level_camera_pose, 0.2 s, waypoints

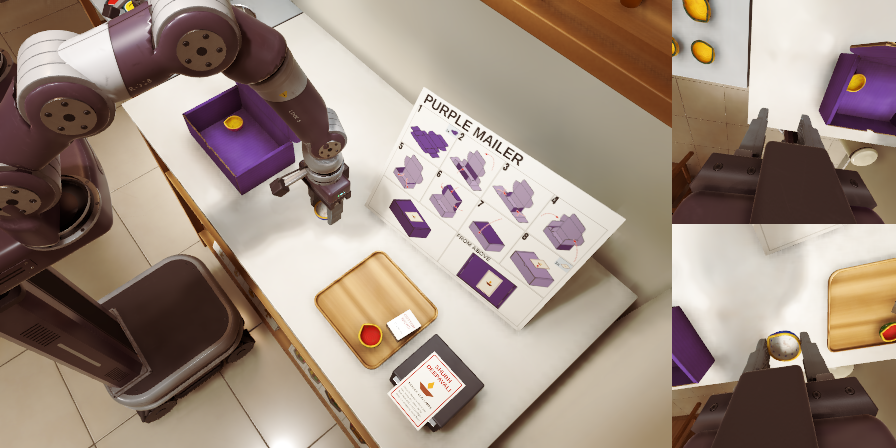R -26 795 489, -1 100 -1, 62 0 -78, 45. L -404 740 907, 0 100 0, 62 0 -78, 44. Base. Camera 917, -1 87 49, 100 1 0
R494699372499600499562500422045 L399685477500600500562500422044 B500500500

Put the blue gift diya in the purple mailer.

R486699383499600500562500422041
